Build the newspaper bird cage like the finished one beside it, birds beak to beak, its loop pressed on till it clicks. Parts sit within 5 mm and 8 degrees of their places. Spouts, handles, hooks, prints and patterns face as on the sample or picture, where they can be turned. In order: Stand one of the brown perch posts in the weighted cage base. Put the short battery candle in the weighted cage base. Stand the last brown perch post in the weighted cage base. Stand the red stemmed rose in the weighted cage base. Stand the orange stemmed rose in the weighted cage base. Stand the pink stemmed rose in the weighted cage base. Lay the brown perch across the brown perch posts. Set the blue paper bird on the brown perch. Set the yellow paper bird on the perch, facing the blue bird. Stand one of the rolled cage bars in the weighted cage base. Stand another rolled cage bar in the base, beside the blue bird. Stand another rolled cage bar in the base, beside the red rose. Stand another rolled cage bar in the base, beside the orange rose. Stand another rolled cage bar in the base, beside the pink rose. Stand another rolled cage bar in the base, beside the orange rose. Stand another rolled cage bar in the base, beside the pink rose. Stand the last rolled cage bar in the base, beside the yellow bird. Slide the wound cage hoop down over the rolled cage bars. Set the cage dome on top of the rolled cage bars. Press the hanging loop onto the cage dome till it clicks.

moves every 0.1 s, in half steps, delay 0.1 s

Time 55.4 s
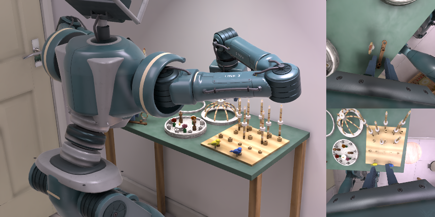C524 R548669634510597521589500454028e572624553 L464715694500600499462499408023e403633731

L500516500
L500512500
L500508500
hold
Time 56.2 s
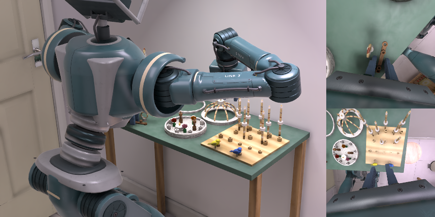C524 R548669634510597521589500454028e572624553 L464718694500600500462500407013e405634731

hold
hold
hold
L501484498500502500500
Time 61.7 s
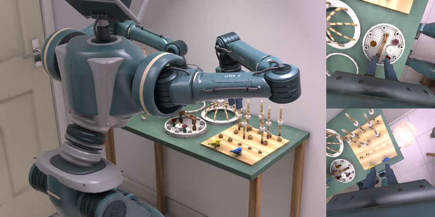C524 R553676625512599506534501406028e571625550 L504697687513599490440499420021e437627728

R506538478498574509500 L431486554484446476500
R504540483498574509500 L430486559487444475500
R503542487499572510500 L429488560490444472500
R502542491502572510500 L432490560492446472500
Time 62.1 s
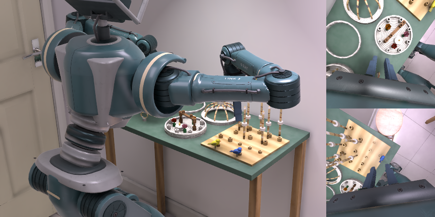C524 R554684621507600499486500401028e571628549 L491694698534594490474500403021e403630730

R500542494503572508500 L435492560495448475500
R498544496505568507500 L443494553498454477500
R498546499503560505500 L452498543500462482500
R500554500503536503500e499506502 L468504531501474487500
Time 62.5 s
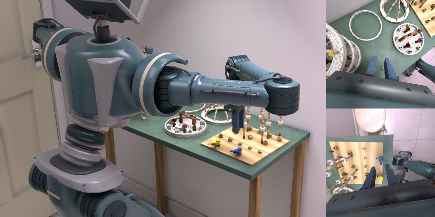C524 R553693620500600500439500421028e570632547 L478693709551586504509499400021e377634722

R500558500e503510505 L481508518501484493500
R500548500e503512505 L492506509503492497500
R500532500 L497502503
R500516500 L500502500500500500500
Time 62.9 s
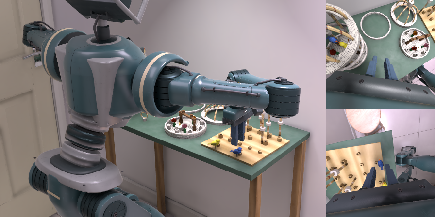C524 R554704620500600501435501424028e571634548 L475694712554584509516500401021e373634720

hold
R500500500
hold
R500500500
R500510500
R500520500
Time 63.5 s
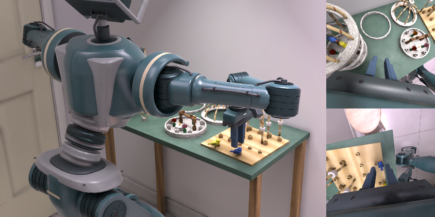C524 R553705620500600501436501424028e571634548 L475694712554584509516500401021e373634720

R500526500
R500526500
R502522501
R502516501
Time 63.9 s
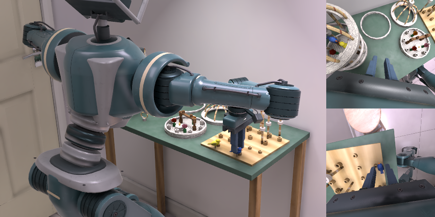C524 R554711621500600501436501424028e571636549 L475694712554584509516500401021e373634720

R500508500
hold
hold
R500500500500500500487
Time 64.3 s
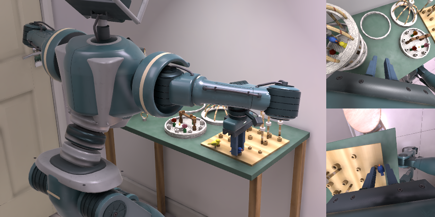C524 R554712621500600501436501424028e571636549 L475694712554584509516500401021e373634720

hold
hold
hold
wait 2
R500484500
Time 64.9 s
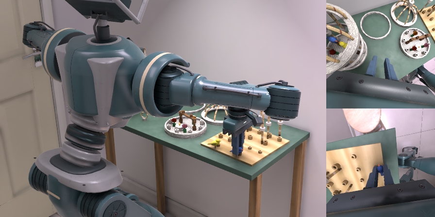C524 R554712621500600501436501424016e571636549 L475694712554584509516500401021e373634720

R499466502
R492458512500502500500
R483458525500504500500
R468462549500506500500
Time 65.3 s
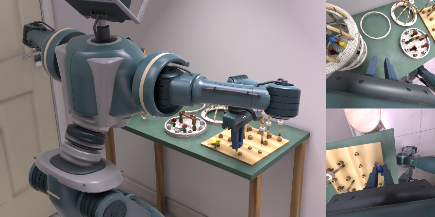C524 R552704623500600501434501425016e572634551 L475694712554584509516500401021e373634720

R455468570500508500500
R449478580500508500500e519486609
R445486582500508500500e512484614
R443488583500508500500
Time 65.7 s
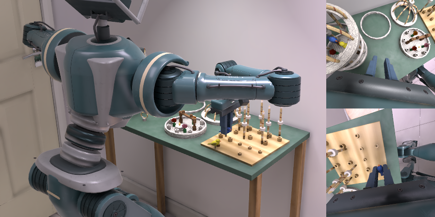C524 R542699638501600501431501428016e576631574 L475694712554584509516500401021e373634720

R445490585500508500500
R445492585501508498500
R443492583501508498500
R443492583500510500500
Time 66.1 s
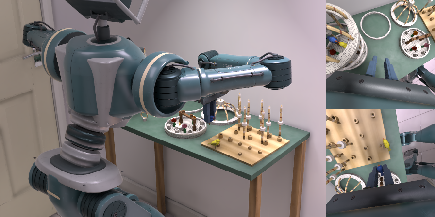C524 R528696658501600500426501433016e573631598 L475694712554584509516500401021e373634720

R445492585502510501500
R446492583503508500500
R450496576501506498500
R458500564500506500500e459494562
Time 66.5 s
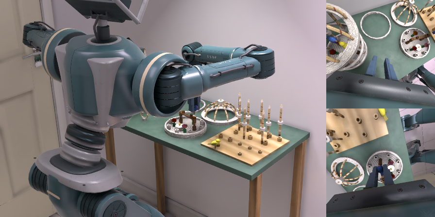C524 R516695676502600500421502438016e563631618 L475694712554584509516500401021e373634720

R468504549e468498546 Le499498502
R479506530503504500500
R490512515 L500498500
R498512506500500500500
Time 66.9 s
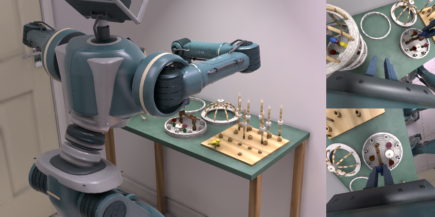C524 R511696683502600501420502441016e558632626 L475694712554584509516500401021e373634720

hold
hold
hold
hold
R500502500502500501500
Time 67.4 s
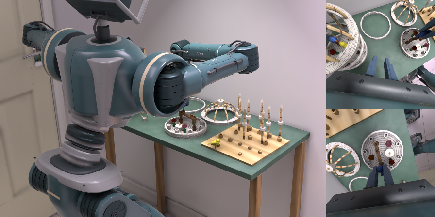C524 R511697684501600501420502440016e558632626 L475694712554584509516500401021e373634719

R500506500
R500508500
R500508500
R500510500
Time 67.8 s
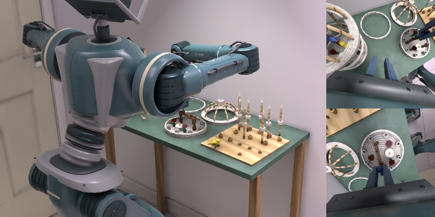C524 R511698684501600501420501440016e558633626 L475694712554584509516500401021e373634719

R500514500
R500516500
R500514500
hold
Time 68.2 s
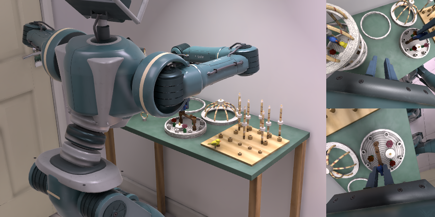C524 R511700684501600502420502440016e558634626 L475694712554584509516500401021e373634719

R498510499500500500500
hold
hold
R501506498
R501502498500500500511
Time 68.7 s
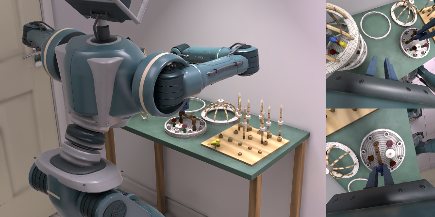C524 R511700684501600502420502440016e558634626 L475694712554584509516500401021e373634719

hold
R500500500
hold
hold
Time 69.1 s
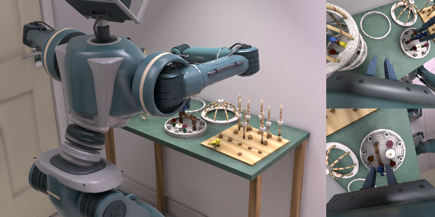C524 R511700684501600502420502441027e558634626 L475694712554584509516500401021e373634719

hold
R500484500
R500468500500502500500
R502464494500510500500
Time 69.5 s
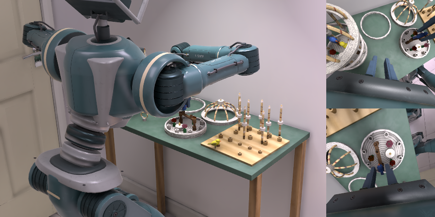C524 R511697684501600502419502441027e558632625 L475694712554584509516500401021e373634719

R508472488500524500500
R514484475500544500500
R520494462500562500500
R524502454499570502500
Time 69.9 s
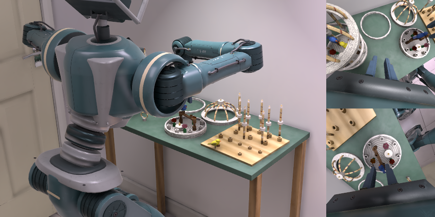C524 R514693679502600502405502469027e562630621 L475694712554584508516500401021e373634719

R525506453499570502500
R525508453500572500500
R524508454500572500500
R523510456499572502500
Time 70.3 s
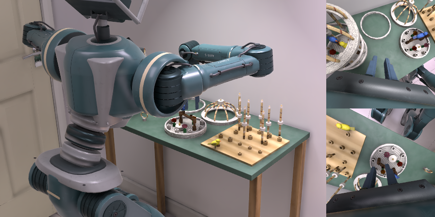C524 R519694668501600501403501523027e568630611 L475694712554584508516500401021e373634719

R524512454499572502500e518498458
R524512454500570500500
R524510454500570500500
R524510454500572500500
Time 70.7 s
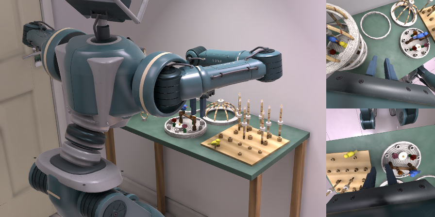C524 R524697658500600500428500570027e572631600 L475694712554584508516500401021e373634719

R524510454500572500500
R523512456500572500500
R524512457500572500500
R525512456500570500500
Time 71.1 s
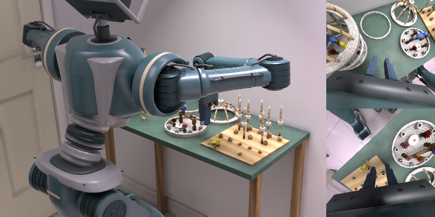C524 R530699649500600501476499597027e575633588 L475694712554584508516500401021e373634719

R524514454500570500500e508504446
R523516456500572500500e504500447
R523516459500568500500e501508448
R519516469500556500500e501508456
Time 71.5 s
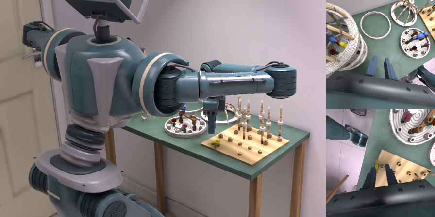C524 R535702639500600501528499596027e576634576 L475694712554584508516500401021e373634719

R511514481500540500500e500510473
R505508491500522500500e499504489
Re500498497
R500500500
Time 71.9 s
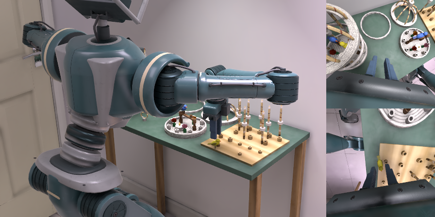C524 R537704636500600501547499588027e576635572 L475694712554584509516500401021e373634719

hold
R500502500
R500510500
R500518500
R500524500
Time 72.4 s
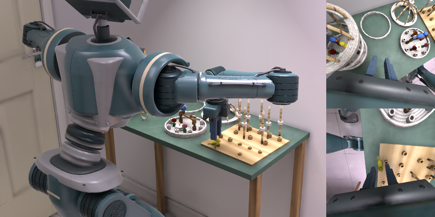C524 R537706636500600501546499589027e576636573 L475694712554584509516500401021e373634719

R500528500
R500524500
R498518499
R500510500
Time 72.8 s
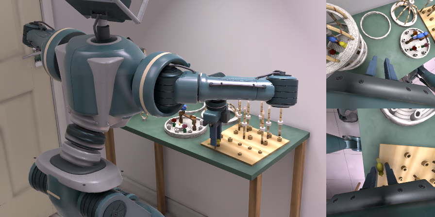C524 R536712636500600501546499589027e576639573 L475694712554584509516500401021e373634720

hold
hold
R500498500500500500487
hold
R500500500
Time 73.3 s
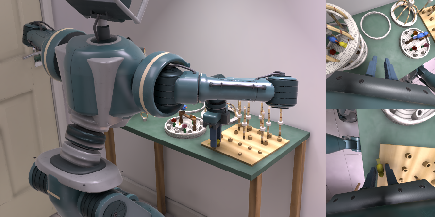C524 R537712636500600501546499589017e576639573 L475694712554584509516500401021e373634720

hold
hold
hold
R500484500500498500500
R500468503500494500500
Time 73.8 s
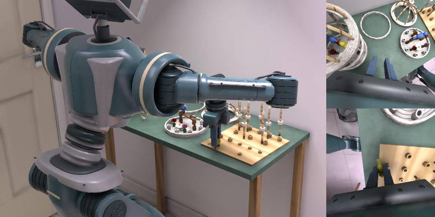C524 R537711636500600501546499589016e576638573 L475694712554584509516500401021e373634720

R494466513500470500500
R487472524500442500500
R485476532501430498500
R483480535500426500500e498484548
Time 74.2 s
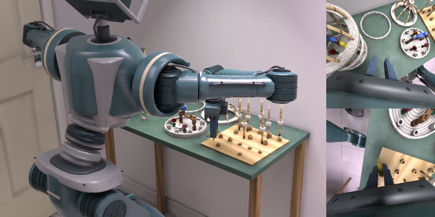C524 R534704641500600501511498599016e576635578 L475694712554584509516500401021e373634720

R483484538500426500500e498484548
R481486540501426498500e496490547
R481488540501426498500e493490547
R480488538502426501500
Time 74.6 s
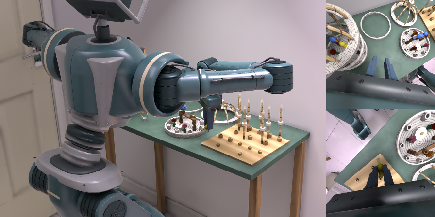C524 R530701649500600502456499590016e575632589 L475694712554584509516500401021e373634720

R481488540502426501500
R481490540503426500500
R480490538501424498500
R480490538500424500500
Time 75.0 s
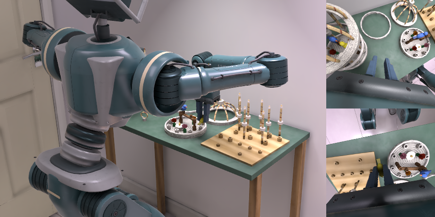C524 R526698658499600502414498551016e573631598 L475694712554584509516500401021e373634720

R481490540502426501500
R481490540502426501500e486490538
R480492538502426501500
R480492538502426501500
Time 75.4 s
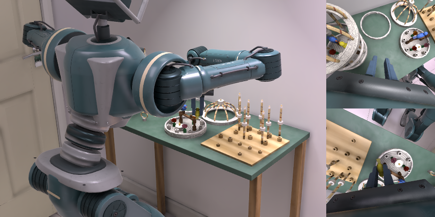C524 R521696667498600502400498497016e570630607 L475694712554584508516500401021e373634720

R480494538502426501500
R481496537500428500500
R486504528500444500500
R491510516502466501500
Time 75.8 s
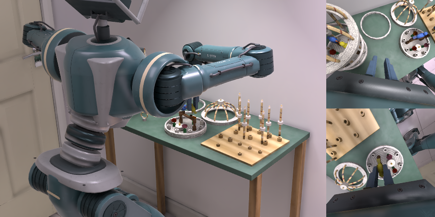C524 R518696674497600501414497449016e566631614 L475694712554584509516500401021e373634719

R496508507503484500500
hold
R500500500500500500500
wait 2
R501504498498500499500
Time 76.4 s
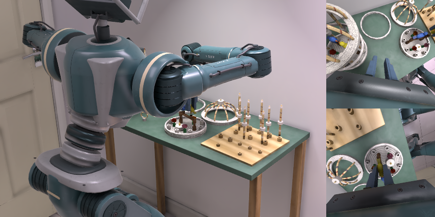C524 R517697675496600501418498443016e565632615 L475694712554584509516500401021e373634719

R501506498
R500508500
R500508500
R500512500
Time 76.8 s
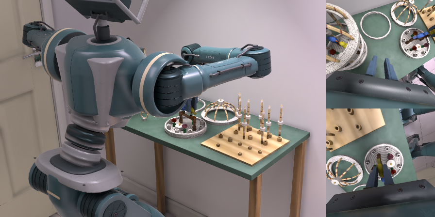C524 R517698675497600501418498443016e565632615 L475694712554584509516500401021e373634719

R500516500
R500518500
R500516500
hold
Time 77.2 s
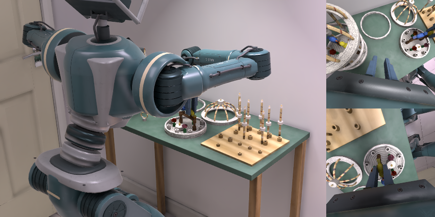C524 R517700675497600501418498443016e565633616 L475694712554584509516500401021e373634719

hold
R500508500
R500502500499498502511
hold
R500500500500500500500
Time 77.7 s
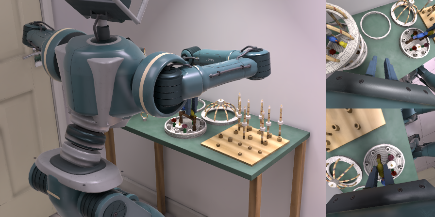C524 R517700675496600500419497442026e565634616 L475694712554584508516500401021e373634719

hold
R500498500
hold
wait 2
R500482500
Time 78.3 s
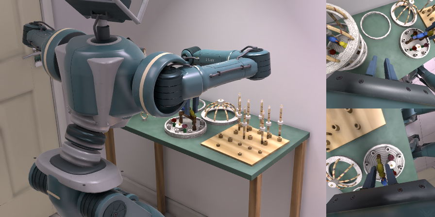C524 R517700675497600500418497442027e565634616 L475694712554584509516500401021e373634719

R500466500
R507462498500494500500
R518464497500488500493
R546464493500476500500
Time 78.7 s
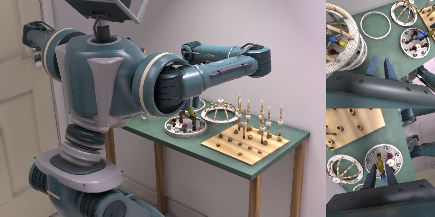C524 R518694675496600500420497440026e566630614 L475694712554584509516500401021e373634719

R573466489500464497500
R591470487500456497500
R600472486500452497500
R601474485501452498500e518486449
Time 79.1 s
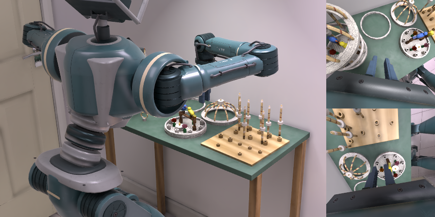C524 R535686672498600500440499420020e571627603 L475694712554584508516500401021e373634719

R597478486501454498500
R586484487501458498500
R570490490500466497500
R551498494500476497500
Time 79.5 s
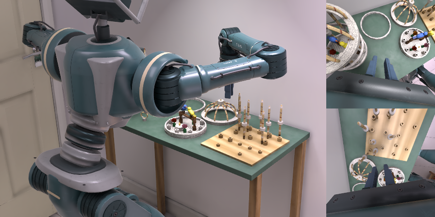C524 R555682669499600500469500405020e573626595 L475694712554584509516500401021e373634719

R530504497501484498500
R514504496500492500500
hold
hold
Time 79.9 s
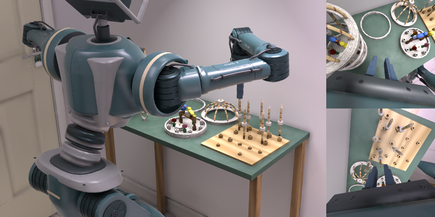C524 R561682669500600501479501402020e574626593 L475694712554584509516500401021e373634720

R499500502
R499502502
R499510502
R500520500
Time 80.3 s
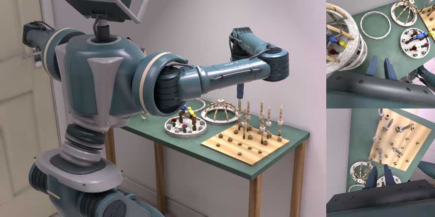C524 R561683669500600500479500402020e574627594 L475694712554584509516500401021e373634720

R500530500
R500534500
R500534500
R500532500
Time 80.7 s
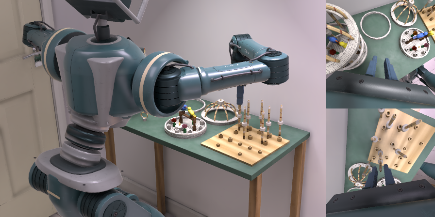C524 R561690669500600501479500402020e574630594 L475694712554584509516500401021e373634720

R500526500
R500516500
R500508500
hold
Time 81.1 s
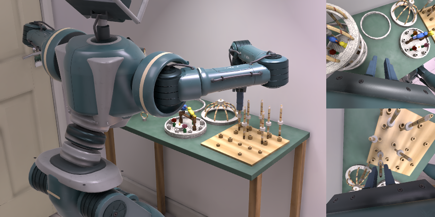C524 R561694669500600500479500402020e574632594 L475694712554584509516500401021e373634720

hold
R500500500500500500488
hold
hold
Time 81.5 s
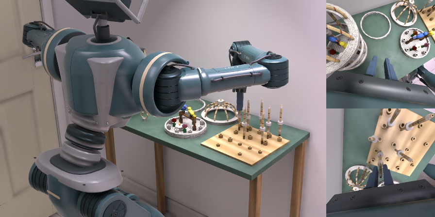C524 R561694669500600501479501402008e574632594 L475694712554584509516500401021e373634720

hold
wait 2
R500484500
R497470500
R485462505
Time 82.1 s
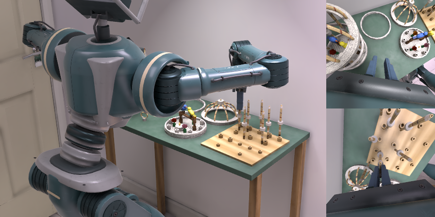C524 R561691669500600501479501402007e574630594 L475694712554584509516500401021e373634720

R468462509
R443462517
R422460522
R411460526e481472550
